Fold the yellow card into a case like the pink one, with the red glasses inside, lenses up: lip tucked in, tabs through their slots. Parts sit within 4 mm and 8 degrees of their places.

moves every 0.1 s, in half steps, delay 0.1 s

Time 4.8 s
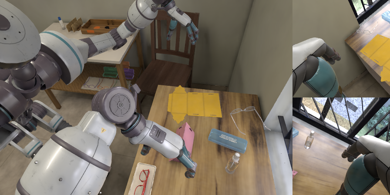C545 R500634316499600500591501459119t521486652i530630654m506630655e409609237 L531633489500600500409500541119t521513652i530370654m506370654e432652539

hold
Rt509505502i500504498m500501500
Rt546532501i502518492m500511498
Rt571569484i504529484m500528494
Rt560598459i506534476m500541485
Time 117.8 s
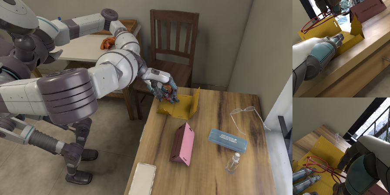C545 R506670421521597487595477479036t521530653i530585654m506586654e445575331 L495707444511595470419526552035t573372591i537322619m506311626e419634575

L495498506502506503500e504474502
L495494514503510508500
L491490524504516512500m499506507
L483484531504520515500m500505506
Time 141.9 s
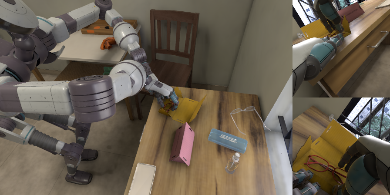C545 R508691420516597484587478456047t521524653i530592654m506592655e453589342 L485706458501595469433523570034t573372591i537322619m507311626e412617582

L502488499m498501502
L503492498m500499499
L504496499m501498498
hold
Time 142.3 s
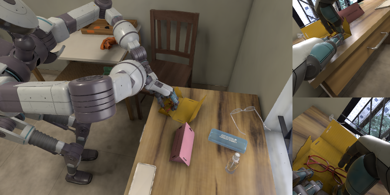C545 R508691420516597484587478456047t521524653i530592654m506592655e453589342 L485703458499596470433521571034t573372591i537322619m505312628e412615582

R502508499 Lm501499499
hold
Rt502497500
L502502499
L502512499
R500508500 L502524499
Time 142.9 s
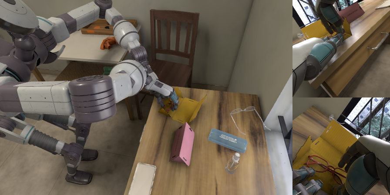C545 R508691420516597484587478456048t521524653i530592654m506592655e453589342 L485703458499596471433521571035t573372591i537322619m506310626e412615582

L503532500
R500510500 L501534502m500500499
L500530500m499501501
Lm497504505
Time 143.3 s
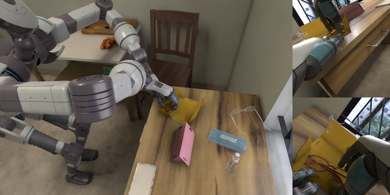C545 R508691420517597483587478456047t522525653i530592654m506592655e453590342 L486708458501595469433523571037t573372591i537322619m508306621e412618582

R503508500500500500500t501496501 Lm497508510
R502510499 L500514497m496509511
L500516497m496507509
Rt501495501 L502518499m496510512
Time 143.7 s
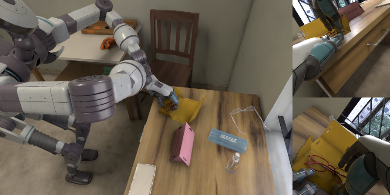C545 R508691420516597484587478456047t522525653i530592654m506592655e453590342 L486709458502595468434525570038t573372591i537322619m508305618e412619582

L502518499m495511513
Lm495512514
Lm495513515
Lm494514516
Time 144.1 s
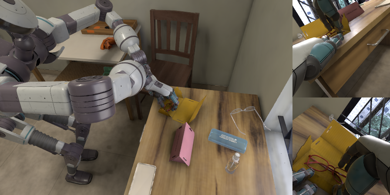C545 R508691420516597484587478456046t522525653i530592654m506592655e453590341 L486709458503594467434527570038t573372591i537322619m508305619e412620582

Rt500494501 L499518498m494515517
Lm494514515
Lm494515516
R503502500500500500500
R503498500t500493501 L500520500
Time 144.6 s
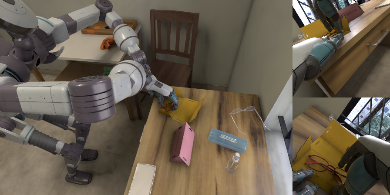C545 R508691420517597484587478456047t522525653i530592654m506592655e453590341 L486709458504594467434527570037t573372591i537322619m507306619e412620582

R503490500t500495500 Lm494516517
R502480499t500502499 L500520500510498513500m494517518
R502472499t500505499i500499500m499498500 Lm494517519
R499462498504500502500t500507500i500496500m499497500e490476487 Lm494518519
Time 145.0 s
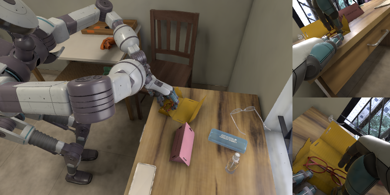C545 R508689420517597484587478456052t522519654i530592654m506592655e452589341 L486710458504594467435528570037t573372591i537322619m507306619e411620582

R495454496508502504500t500506500m500497500e485466477 L498522501m494520521
R486452491519504505500t500502500i500499500 Lm494522522
R475462484526506508500t500504499i500498499m500497499 Lm494523523
R468472469529506508500t499503500i500497500m500497500 Lm494524523
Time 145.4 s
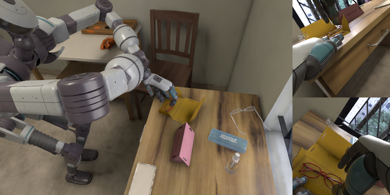C545 R506680420515598490587483454042t522526653i530589654m506589655e449584335 L486709458505594467435528570037t573372591i537322619m507306621e411620582

R462482456523504507500t499504500i500496500m500495500 Lm494525524
R455494441515502506500t500504500e453498412 L497524500m494525524
R455504434507502502500t500502500i499500500m500499500e456500426 Lm494526524
R465524448t500505499i500498500m500499500e471512449
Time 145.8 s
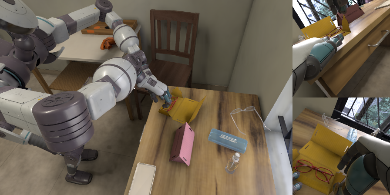C545 R498675412510599506586494449033t521531653i530585654m506584654e441584317 L486709458505594466435529570036t573372591i537322619m507308623e411620582

R482542473t500501500e491520479
R500540497t500502500i500499500 Lm495526523
R510526510t500499500 L498524504
R513510517 L497524502m495527523
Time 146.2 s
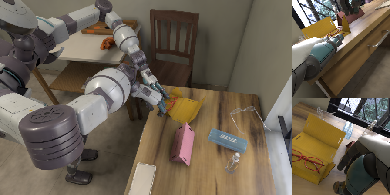C545 R492681405510599507586495449029t521533653i530583654m506583654e437587311 L486709457505594466435529570036t573372591i537322619m506308624e411621583

R512506519t500499500 Lm495527523
R512502516m500501500 Lm495527523
R510502510 L497526502m495527523
R506502505 L495524504
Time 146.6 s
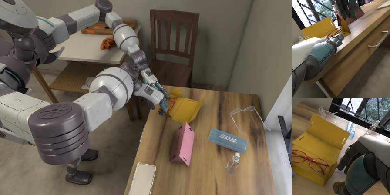C545 R494682408510599507586495449030t521533653i530583654m506583654e440588314 L487708457505594466435529570035t573372591i537322619m506310625e411620582

hold
hold
hold
hold
L497524502m496528523
